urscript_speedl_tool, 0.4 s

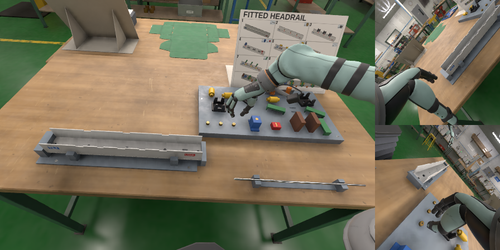R 180 404 400, 0 100 0, -100 0 3, 18, tips 13 24 105, 20 54 106, 6 55 105. L -430 332 154, 0 100 0, -13 0 -99, 81, tips 13 10 103, 18 -89 104, 3 -90 105. Base. Head -18 42. Camera 465, 3 76 65, 100 -4 0

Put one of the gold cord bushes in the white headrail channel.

speedl(in_tool([0.000, -0.001, 0.039, 0.00, 0.00, 0.00]), a=5) # right
rq_move(198) # right
set_thumb([0.000, 0.000, 0.000]) # right
set_index([0.000, 0.000, 0.000]) # right
set_middle([0.000, 0.000, 0.000]) # right
speedl(in_tool([0.000, 0.000, 0.000, 0.00, 0.00, 0.00]), a=5) # left
rq_move(0) # left
set_thumb([0.000, 0.000, 0.000]) # left
set_index([0.000, 0.000, 0.000]) # left
set_middle([0.000, 0.000, 0.000]) # left
set_base([0.000, 0.000, 0.000])
set_head([0.00, 0.00])
